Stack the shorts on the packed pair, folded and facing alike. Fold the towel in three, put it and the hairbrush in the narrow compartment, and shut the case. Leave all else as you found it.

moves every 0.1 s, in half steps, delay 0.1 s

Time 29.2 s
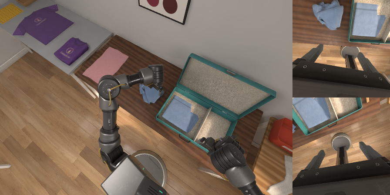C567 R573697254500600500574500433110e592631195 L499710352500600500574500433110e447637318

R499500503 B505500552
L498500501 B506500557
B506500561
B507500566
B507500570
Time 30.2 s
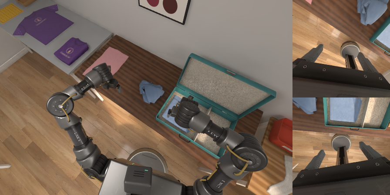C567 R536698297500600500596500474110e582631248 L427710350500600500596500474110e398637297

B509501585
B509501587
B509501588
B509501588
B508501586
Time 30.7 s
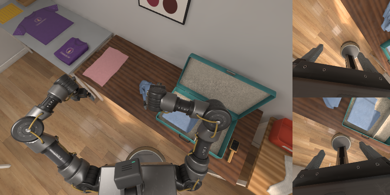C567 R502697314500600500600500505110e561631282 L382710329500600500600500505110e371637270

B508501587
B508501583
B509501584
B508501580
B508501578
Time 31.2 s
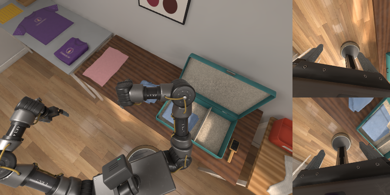C567 R462697318500600500592500539110e524631310 L343710292500600500592500539110e352637230

B507501573
B507501570
B506501567
B506501562
R503500501 B506501558
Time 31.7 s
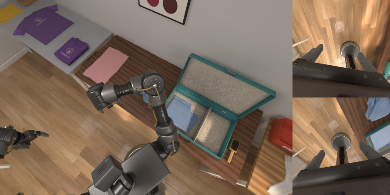C567 R432697313500600500579500561110e494631321 L324710258500600500579500561110e348637200

L501500502 B505501553
B504501548
B504501542
L503498501 B504501537
R503500501 B503501530
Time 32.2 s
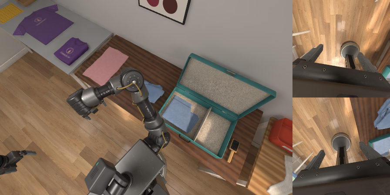C567 R413697305500600500568500574110e473631324 L316710232500600500568500574110e350637179

B502501524
B501501518
R504500502 L502498503 B501500512
hold
B505501501
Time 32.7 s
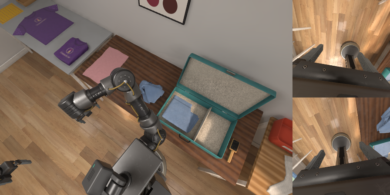C567 R408697302500600500563500577110e467631324 L314710224500600500563500577110e351637173

B514500500
R497500502 B526500498
B537500495
B548500495
B555500495
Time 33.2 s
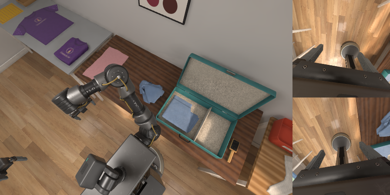C567 R396697311500600500563500578110e454631334 L303710232500600500563500578110e340637182

B561500495
B566499495
B568499496
B567499498
B565499499
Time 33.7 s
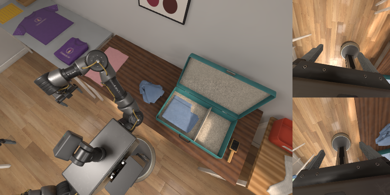C567 R372697331500600500563500578110e433631351 L278710253500600500563500578110e318637200

B562499499
B557499500
B547499500
B538499501
B528499502
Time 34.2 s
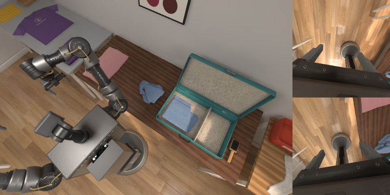C567 R347698352500600500564500577110e407631373 L254710274500600500564500577110e291637223

B515499502
B506499501
B502499496
B502499489
B504499480
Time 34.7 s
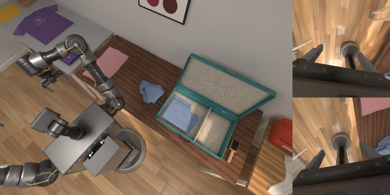C567 R346697354500600500565500576110e405631376 L251710278500600500565500576110e287637227

B507499473
L498502508 B509499466
R500502504 B510499460
B512499453
R504498500 L504498500 B513499448
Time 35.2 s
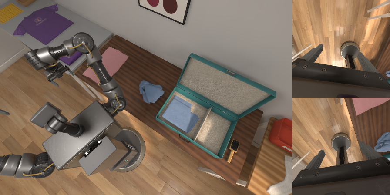C567 R354698365500600500573500568110e413631379 L251710301500600500573500568110e282637242

B515499443
R502500503 L500500504 B516499437
B518498432
B518498428
B520498424
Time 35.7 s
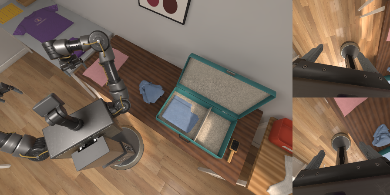C567 R373697383500600500587500549110e434631382 L258710344500600500587500549110e275637278

B520498423
B521498419
B521498416
L503500501 B521498415
B521498415
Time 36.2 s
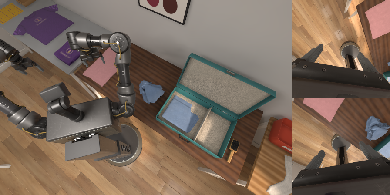C567 R407697399500600500598500518110e466631377 L285710400500600500598500518110e281637337

B522498416
B522497415
B521498417
R502500499 B520498419
B520498423
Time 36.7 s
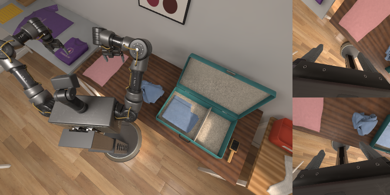C567 R439697403500600500599500490110e487631367 L322710438500600500599500490110e297637375

B519498424
B518498427
B516498433
B515498438
B514498442
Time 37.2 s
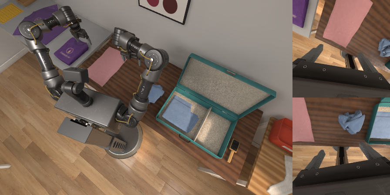C567 R471698397500600500592500462110e509631347 L370710465500600500592500462110e331637415

B513498448
R497498499 B512498453
L497500499 B510498460
R497500499 B508498467
B506498474
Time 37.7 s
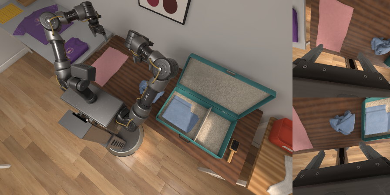C567 R488698391500600500585500447110e517631335 L399710474500600500585500447110e352637430

L496498498 B504498481
L496498498 B502498488
R496500500 L495498499
hold
R498500501
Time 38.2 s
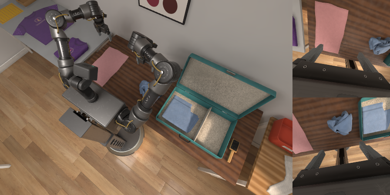C567 R490698389500600500583500444110e518631333 L404710475500600500583500444110e357637433

hold
hold
hold
hold
hold
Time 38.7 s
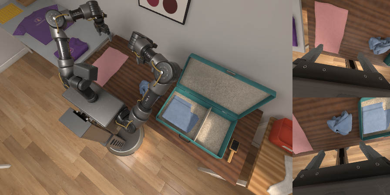C567 R491698389500600500583500444110e518631332 L405710474500600500583500444110e357637433

R500502500 L502502499 B500500500
R502512499500496500500 L509510492500506500500
R504526495500490500500e512506497 L520522483500514500500
R508542493500482500500e515508493 L534536475500522500500
R509554492500478500500e515506491 L543544467500526500500
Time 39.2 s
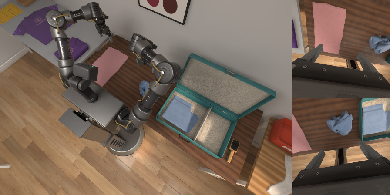C567 R491702388500600500586500449110e520632332 L408714472500600500578500437110e358639434

R511564491500476500500e519512493 L552552462500532500500
R511568491500474500500e526520501 L554556458500534500500
R511570491500472500500e530528507 L554558458500536500500
R509570492501472502500e531532512 L554558458499536498500
R511570491501472502500 L556560457499536498500e536534525
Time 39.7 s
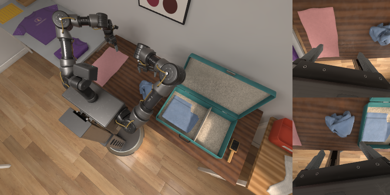C567 R494719386500600500596500471110e526637333 L422728462499600500556500417110e365643438

R511570491500472500500 L556558457499534498500e541540524
R511570491500472500500 L556560457500534500500
R510570489500474500500 L554560458500534500500
R508568490500472500500e530548519 L556558457500536500500
R511570491500472500500e526548519 L554558458499536498500
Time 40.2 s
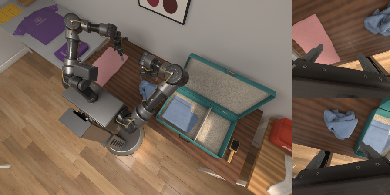C567 R496736384500600500600500492110e531645336 L434742452499600500532500405110e375650442

R511570491500472500500 L554558458499536498500
R511570491500474500500 L554558458499534498500
R508568490500474500500 L554558458500534500500
R508570490500472500500 L556560457502536499500
R511570491502472499500 L554558458502534499500e569530486
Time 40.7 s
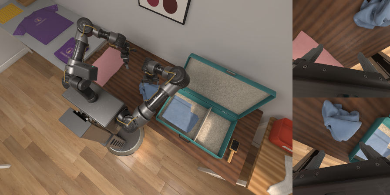C567 R499755381500600499598500519110e538659341 L449758440500600500497500400110e394660442

R511570491502472499500 L554558458500534500500e570530484
R511564491500474500500 L552554462500532500500e564532482
R506560491500476500500 L548550464499532498500e558534484
R506548494500482500500 L538540470499524498500
R504536495500486500500 L527530479500518500500
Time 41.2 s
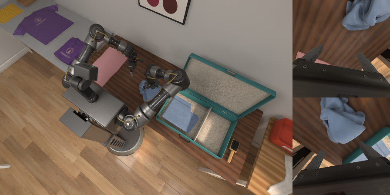C567 R501771379500600500592500540110e541670345 L462771431500600500471500404110e410668438

R503520498 L514516489502510499500
L504506495
L499500498
R497498499
hold
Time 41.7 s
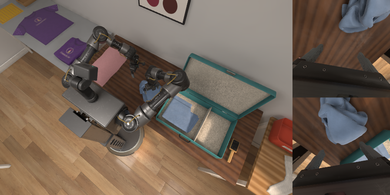C567 R502774379500600500591500542110e541672345 L464774429500600500466500406110e412670437

R502502499500502500496
R504510495500508500500
R509518492500516500489
R512526488500524500500
R515530486500528500492e512520493
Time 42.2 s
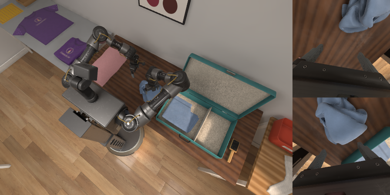C567 R503777378500600500594500533099e543675345 L464774429500600500466500406110e412669437

R517534485500532500500
R517536485502534499492
R516538483500534500500
R516536483500532500491
R518538484500534500500
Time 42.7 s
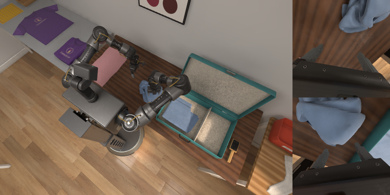C567 R507786374500600500600500505074e547683342 L464774429500600500466500406110e412670437

R517536485502534499492
R517536485502534499500
R516536483500532500493
R514534484500530500500
R512528488500526500496e514534484
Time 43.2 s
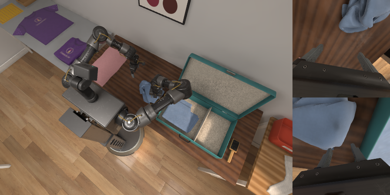C567 R512795370500600500597500476059e550691339 L464774429500600500466500406110e412670437

R511522491500520500500e515532482
R508514493500512500500e509522488
R502508496
hold
hold
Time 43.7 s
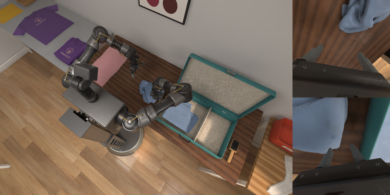C567 R513799369500600500594500466055e552696337 L464774429500600500466500406110e412670437

hold
R500508500
R499520498
R497536499
R497546499
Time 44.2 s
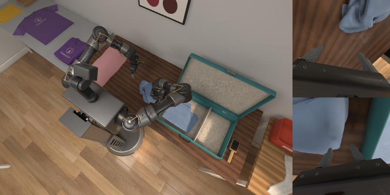C567 R513801369500600500594500467055e552697337 L464774429500600500466500406110e412670437

R497552499e502554496
R496552498e504560491
R498540497
R499528498
R498514501
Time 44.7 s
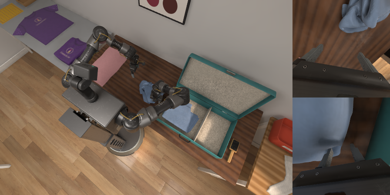C567 R512813368500600500594500467055e552709337 L464774429500600500466500406110e412669437

hold
hold
hold
R502500499500500500486
hold
hold
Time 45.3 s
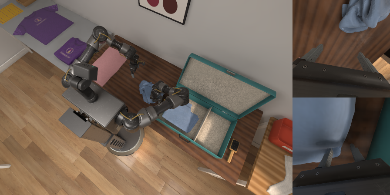C567 R512814368500600500594500467050e552710337 L464774429500600500466500406110e412669437

hold
R500500500500500500487
hold
R500500500500500500486
hold
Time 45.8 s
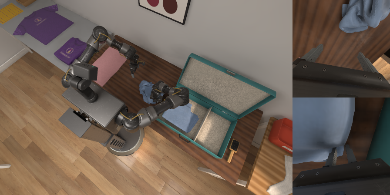C567 R512814369500600500594500467021e552711337 L464774429500600500466500406110e412669437

R500500500500500500497
R499500498500500500493
R499500498500502500488
hold
hold
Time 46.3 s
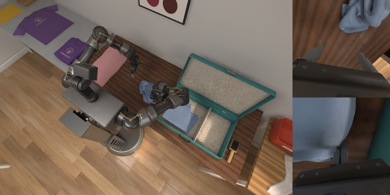C567 R512814368500600500594500466002e552711337 L464774429500600500466500406110e412669437

hold
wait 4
R500488500500498500500 L490494503498502497500
R499472503 L480490505497504495500
R498454504500498500500 L467482508495506491500
R495444503500498500500 L460478510494506487500
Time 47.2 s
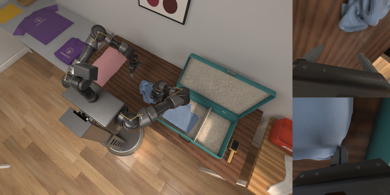C567 R512811369500600500594500467002e552709336 L462772430502600499465500406110e409669439

R496434505500496500500 L454474514493508485500
R497430507500496500500e498442501 L451474516492508484500
R496428509502494499500 L454474514492508484500
R495430510504490500500 L457474514491508482500
R494430513506488499500 L459474513491506482500e406498522
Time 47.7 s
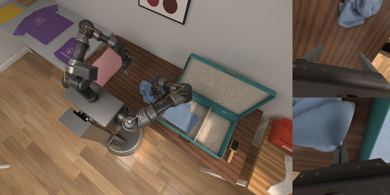C567 R511794370500600501596500471002e553696336 L450766434516598493459500409110e389666447

R495430515508486498500 L459476513489504481500e404502519
R493430519509486499500 L461476512489504481500e401514518
R492430521511484498500 L460476515489504481500e398528517
R488432523511484498500 L461478517491504482500e402530512
R488432526511484498500 L463476516491504482500
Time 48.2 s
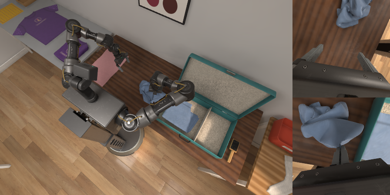C567 R509774375501599510599500485002e552681333 L439759438533593482454499411110e359670452

R486432527509484499500 L466476514490504480500
R487432529509486499500 L468476513489504481500
R485436530509486499500 L471480513490504483500
R486442527509486499500 L473482514492504484500
R488454523508488498500 L478486511494504487500
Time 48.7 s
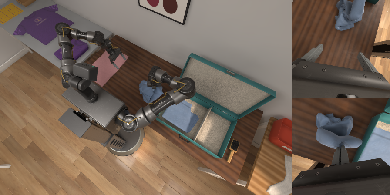C567 R506759382500598518600500496002e550672332 L432754441545586474451499413110e342674452

R492466517506492499500 L485488507494502490500
R497482511 L493492504
R500494504e496490498
hold
hold
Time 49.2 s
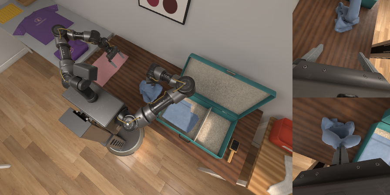C567 R505754385500598521600500501002e548667332 L429752442550582471450500413110e334677450

hold
hold
R498484504503498501500
R496470509507498500500
R493452516510496501500
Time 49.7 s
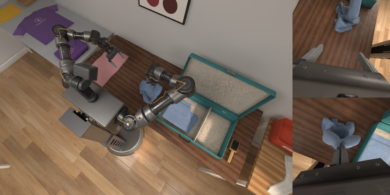C567 R505752386500598522600500501002e548667332 L429752442550582471450500413110e335677450

R491440520513496502500
R489428525515494502500
R489424525516494504500
R489422528518494503500
R489422528518494503500e492464475
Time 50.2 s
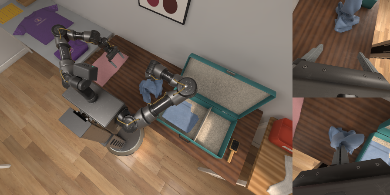C567 R502733392496593535600502506002e547659325 L429752442550582471450500413110e335677450

R489422528517494501500
R489418528517494501500
R488420526518494503500
R488420526518494503500
R489420525518494503500
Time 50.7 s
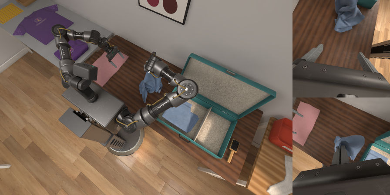C567 R499716398493588547599502511002e546652321 L429752442550582471450500413110e335677450

R491420527517494501500e489474481
R489420528518494503500
R486420527516494504500
R488420526518494503500
R489418528517496501500
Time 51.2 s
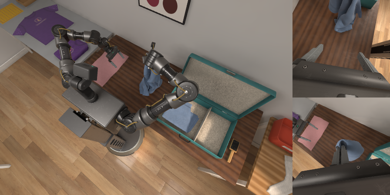C567 R496694406488579560599503517002e543646316 L429752442550582471450500413110e335677450

R488418526517496501500
R487418524518494503500e487480489
R487420524518494503500e488482488
R489420525518494503500e489482493
R489418525518494503500
